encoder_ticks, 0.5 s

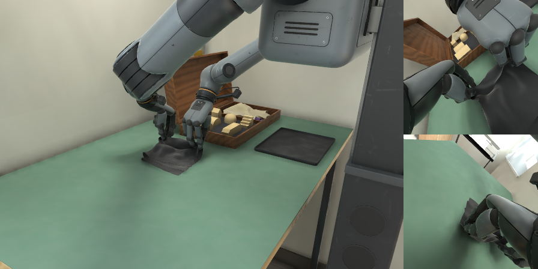R joints 37 64 -77 117 76 -33 -36, 389 -109 827, -1 0 -100, 3 100 -1, 0, tips 17 37 123, 23 47 124, 6 47 124, -14 43 57. L joints 45 16 -63 72 72 -52 -42, 515 -103 827, 0 -1 -100, 2 100 -1, 0, tips 17 -42 122, 24 -57 124, 6 -54 123, -14 -43 57. Torso joints 760. Base. Camera -128 745 1224, 48 -81 -34, -85 -52 4
2464,2774,1170,3380,2907,1667,1637,0,17,37,123,23,47,124,6,47,124,-14,43,57,2562,2225,1337,2870,2867,1459,1565,0,17,-42,122,24,-57,124,6,-54,123,-14,-43,57,760,0,0,2048

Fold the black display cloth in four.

2451,2771,1164,3347,2938,1684,1585,0,20,65,111,23,34,118,6,34,117,-13,42,57,2569,2176,1328,2798,2872,1481,1538,0,20,-65,111,23,-43,118,6,-43,117,-13,-43,57,760,0,0,2048
